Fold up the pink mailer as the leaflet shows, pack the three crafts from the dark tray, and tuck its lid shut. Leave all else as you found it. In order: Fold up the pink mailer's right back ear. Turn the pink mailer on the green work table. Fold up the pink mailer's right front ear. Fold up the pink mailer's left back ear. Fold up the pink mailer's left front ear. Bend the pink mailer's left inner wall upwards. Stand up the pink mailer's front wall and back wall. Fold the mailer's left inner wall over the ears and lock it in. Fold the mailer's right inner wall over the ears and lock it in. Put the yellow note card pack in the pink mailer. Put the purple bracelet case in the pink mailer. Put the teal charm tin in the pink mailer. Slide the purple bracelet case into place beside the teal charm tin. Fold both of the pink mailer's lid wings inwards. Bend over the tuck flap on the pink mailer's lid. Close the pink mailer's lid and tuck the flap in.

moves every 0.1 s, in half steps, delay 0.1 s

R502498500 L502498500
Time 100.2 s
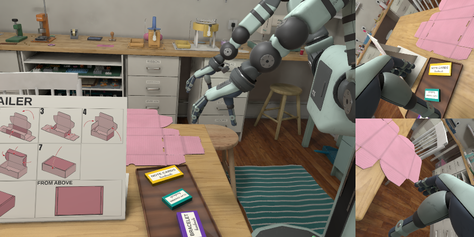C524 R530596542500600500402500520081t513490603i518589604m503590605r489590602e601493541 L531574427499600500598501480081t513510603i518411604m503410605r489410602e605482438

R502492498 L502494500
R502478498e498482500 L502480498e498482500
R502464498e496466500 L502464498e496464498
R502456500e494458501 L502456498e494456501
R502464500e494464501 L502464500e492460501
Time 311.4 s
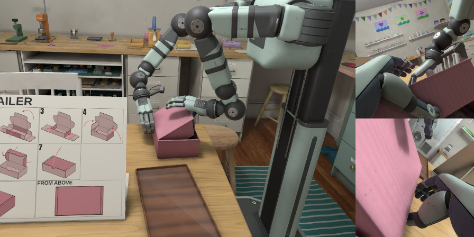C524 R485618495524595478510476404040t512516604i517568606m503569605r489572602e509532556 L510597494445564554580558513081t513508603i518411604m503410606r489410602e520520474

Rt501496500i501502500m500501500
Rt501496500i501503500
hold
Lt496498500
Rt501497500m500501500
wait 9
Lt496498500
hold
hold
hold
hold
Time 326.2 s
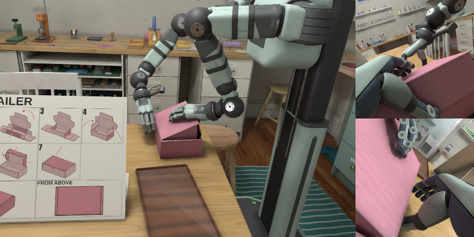C524 R486618495524595479510476404052t512507605i518572605m503572605r489572602e509532556 L514606495467576556594532512081t513508602i518411604m503410605r489411603e520520472

L502498500
Lt500498500r500506501
L502500500r500505501
Rt501499500
Lt500498501
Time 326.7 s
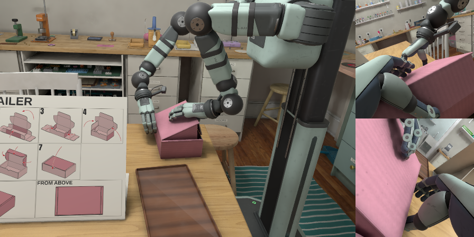C524 R487618495524595478510476404053t512507605i518572605m503572605r489572602e509531556 L514605495470577557595529512081t513509602i518411604m503410605r489412602e520517474

Lr500504501
R502498498
Lr500503501
Rt501500500
hold
Lr499503501
hold
Lt500493503i500506502m500503500r500501500
L500500500500498502500t500494502m500505500r500501500
L500500498499496506500t500495501i500505501m500505500r500500499
L496500496499496508500t500496501m500500501r500501500
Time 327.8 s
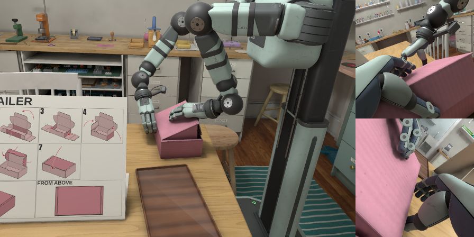C524 R487618495524595478510476404053t512506604i518572605m503572605r489572602e509531556 L514605495469577557595529512081t513507604i518415605m503413605r490411602e520518474

R504500498 L494502497499498508500t499491502i500503501m500500501r500502501
L496502498499500508500t499498501i500499500m500502500r500505500
Rt502501500 L496502500499500508500t498498500
Li500499499
Lt498496500r500501500
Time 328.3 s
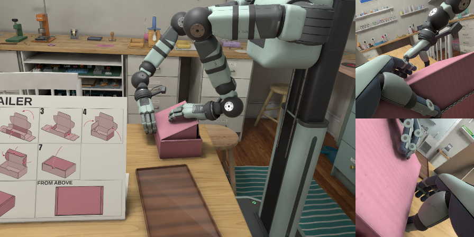C524 R487618494524595478510476404053t511506604i518572605m503572605r489572602e509531556 L512605495464575555593535513078t514507604i518417606m503416606r490416602e519521469

Lm500501500
Rt503502500 Lt498495501
Lt498494501
hold
Rt504501501 L500504498500500502500t498494501
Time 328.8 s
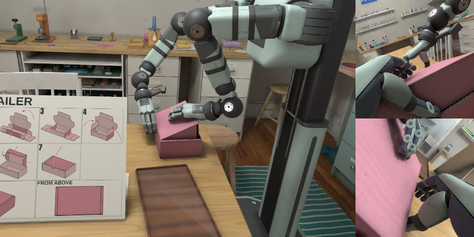C524 R487618494524595478510476404053t511507604i518572605m503572605r489572602e509531556 L512605495463575555592536513077t513506604i518417605m503417605r490416602e519521469

L498508500t498494501
L500510500500500502500
Rt504502500i500501500 L502508500t498494501
L504506500500500498500
L504504500501500494500r499501501
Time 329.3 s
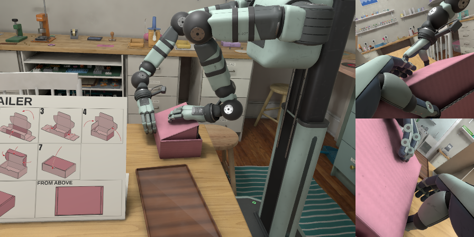C524 R487618494524595478510476404053t512507605i518572605m503572605r489572602e509531556 L512607494462575555592537513075t512505604i518417605m503417605r490415602e520523469

Rt504501500 L504504502501500492500
Ri500499500 L504504502501500492500t499495501r498503501
Lr498505501
hold
Lt500495501r497506502
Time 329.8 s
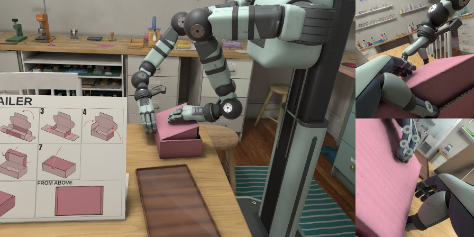C524 R487618494524595478510476404053t512507605i518572605m503572605r489572602e509531556 L512607495465576555593533513075t511504604i518417605m504416605r490413601e520521472

Rt505501500 Lt501495501r497507502
L504504500502500496500t501498501i500497500m499498500r497505502
L504504500501500494500t501502500i500496500m499494500r497502502e503498516
L506504499501500490500t501503500i500495499m500493500e504494524
L506504499503500488500t501501500m500496500r497501502
L508504501503502486500t501500500r496501502e509494539
L508504501503500486500e510492541
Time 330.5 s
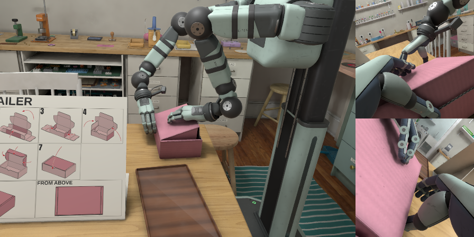C524 R487618494524595478510476404053t513507604i518572605m503572605r489572602e509531556 L513607494469577556595529513081t513509604i518413605m503410605r490409602e520520474

L508504503503500486500r496505502e514494541
L510504501503500490500t500501500e513496535
Rt502501500 L512504503501500492500t500501500e508500525
L510502501t500501500r498504501e504500520
Rt500501500
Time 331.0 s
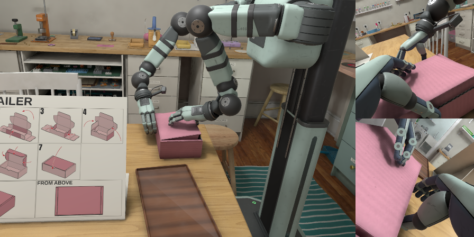C524 R487618494524595478510475404053t516507604i518572605m503572605r489572602e509531556 L514608495475578557597521513081t513510603i518413605m503410605r488408602e522519478

Rt499501500 Lr499505501
Rt498500500 Lr499506501
Rt497499500 L508504501
L508510501502500500500
L508516501500500502500e499526492
L506516499500500502500r499506501e501528488
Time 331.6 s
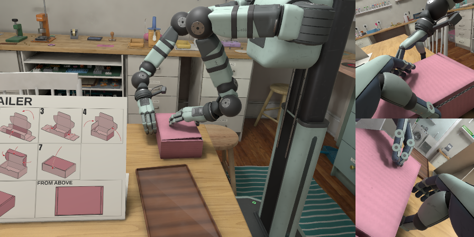C524 R487618494524595478510475404053t513507605i518572605m503572605r489572602e509531556 L514609495475578557597522513081t513510603i518413605m503410605r489409602e522520478

R498496500 L506514499500500502500
R488488499 L506512501
R480476504500502502500 L506510503
R482454520505510506500
R487438537509516509500 Lr496508503
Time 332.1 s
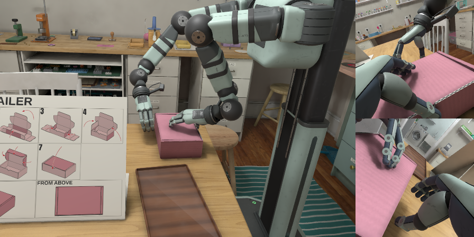C524 R484615495523595478509476403053t513507605i518572605m503572605r489572602e509530556 L514611495472577557596526513081t513510603i518413605m503410605r491408601e521525473

R494434551509518511500
R501440554509516511500
R503444558509516511500 Lr495509503
R505450562509518511500 L506506501r495510503
R510456565509518509500
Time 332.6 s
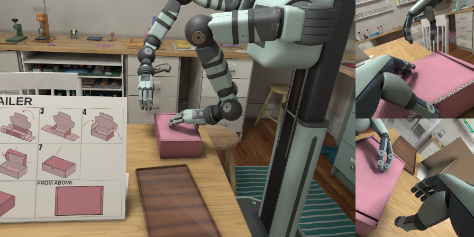C524 R482599509509598484495484401053t513507605i518572605m503572605r489572602e508503561 L514611495471577556596526513081t513510603i518413605m503410605r491408601e521526473

R512462569511516509500 Lr494510504
R516470571511516511500 Lr494511504
R517478559509514509500
R511488531504508504500
Lr494512503
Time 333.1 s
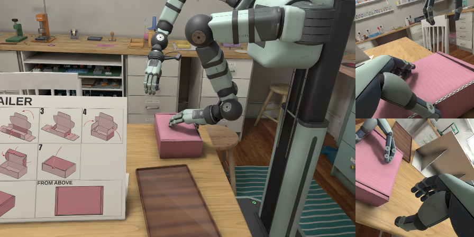C524 R485591526498600491482491402053t513507605i518572605m503572605r489572602e514485567 L514611495471577556596526513081t513511603i518413605m503410605r491408602e521525473

R500500500500500500500
hold
Lr493512502
Lr493512502
hold
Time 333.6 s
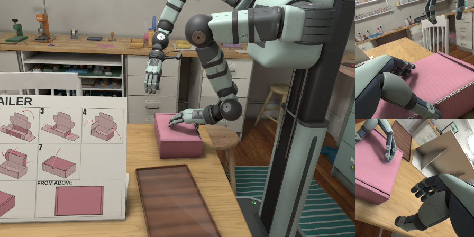C524 R485591527498600491481491402053t513507605i518572605m503572605r489572602e514484568 L514611495471577556596527513081t513511603i518412605m503410605r490409602e521525472

R500500498 Lr494513503
Lr494513503
R500500498
hold
Lt499499500r493513503
Rt500499500i500501500m500501500r500501500
R505496506t500496500i500505500m500505500r500505500 L508490501502498496500r493514503e497492492
R512492517t500492500i500508500m500508500r500508500 L508464499502498500500e489476465
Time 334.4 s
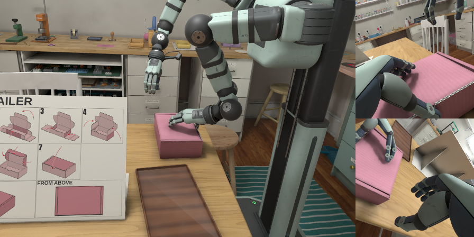C524 R485591527498600491481491402054t513506605i518572605m503572605r489573602e514485568 L514610495471577556596527512081t512511603i518412605m503410605r489410602e521525473

R514490523t500490500i500510500m500510500r500510500 L498444478502500504500e488462457
R518488525t500489499i500508500m500511500r501510500 L488434455501502510500t501500500r501496500e491450463
R518488525t500490499i500509499m500510500r501508500 L484446431499500514500r504490498e493460468
R516490525i500506499r500507499 L487464417497500516500r504490498e497482466
R514492525 L490480407497500516500r505493498e499502466
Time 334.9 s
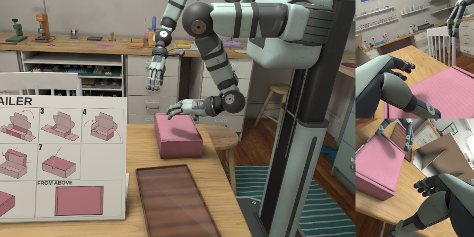C524 R488588533498600491481491402081t512491604i518587605m503588606r490587603e516482572 L511597484464575556593535513081t513510603i518412605m503410605r486415603e518517461

R514492525 L494494406497500514500e500516472
R512494517 L498498434499500510500e501514486
L502500472
R504498502
hold
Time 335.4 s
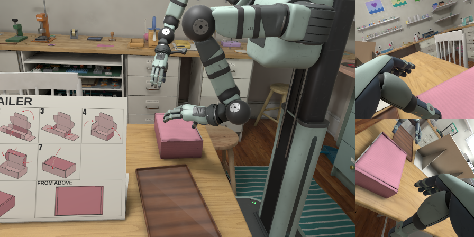C524 R490587538498600491481491402081t513490603i518589604m503589606r489590602e517480575 L510595468458572555590543512081t513510603i518412605m503410605r490410602e518518454

hold
hold
hold
L504500498e499504508
Le499504508
hold
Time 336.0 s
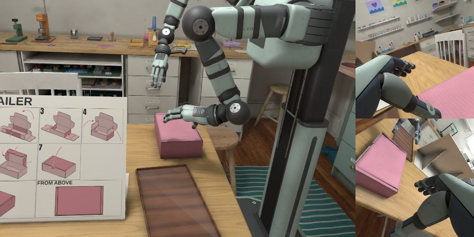C524 R491587538498600491481491402081t512490603i518589604m503589606r489590602e517480575 L510596468458573555590543512081t513510603i518412605m503410605r490410602e518518455

hold
L502500500
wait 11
R502496500e493500493 L502498500e500498504
R502488500e493490493 L502488500e500490504
R502472500e496476496 L502472500e500474504
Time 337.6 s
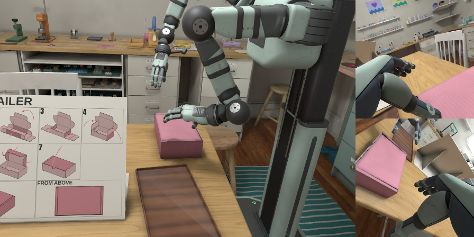C524 R490587538498600491481491402081t512490603i518589604m503589606r489590602e517479574 L510595468458573555590543512081t513510603i518412605m503410605r490410602e518518455

R502458498e500462500 L504458500e500458504
R504446498e504452500 L504446500e500448504
R504446500e504452500 L504446500e500448504
R502454500e500458500 L502454500e500456504
R502458500e496462500 L502460500e500460504
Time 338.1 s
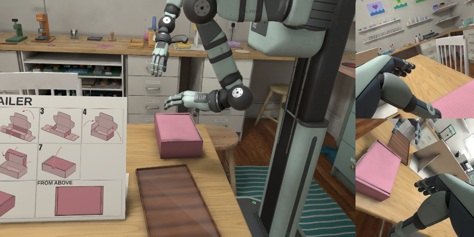C524 R491575538498600491481491402081t512490603i518589604m503589606r489590602e518469574 L510583468458573555590543512081t513510603i518412605m503410605r490410602e518507455

R502464500e494466499 L502466500e500466504
R502478500e492480499 L502478500e500480504
Le500494504
hold
hold
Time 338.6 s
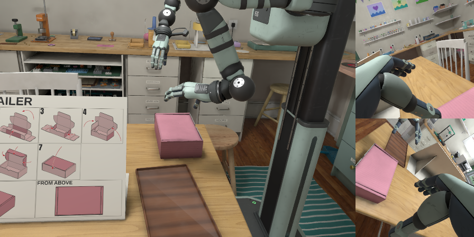C524 R491569538498600491481491402081t512490603i518589604m503589606r489590602e517461574 L510578468458573555590543512081t513510603i518412605m503410605r490410602e518500455

hold
hold
hold
hold
hold
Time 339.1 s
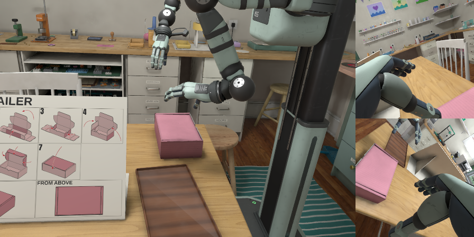C524 R490569538498600491481491402081t512490603i518589604m503589606r489590602e517461574 L510578468458573555590543512081t513510603i518412605m503410605r490410602e518500455

hold
hold
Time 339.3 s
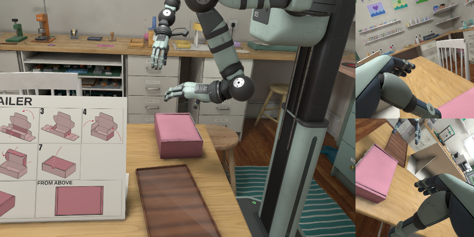C524 R490569538498600491481491402081t512490603i518589604m503589606r489590602e517461574 L510578468458573555590543512081t513510603i518412605m503410605r490410602e518500455

hold
hold
hold
hold
hold
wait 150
done
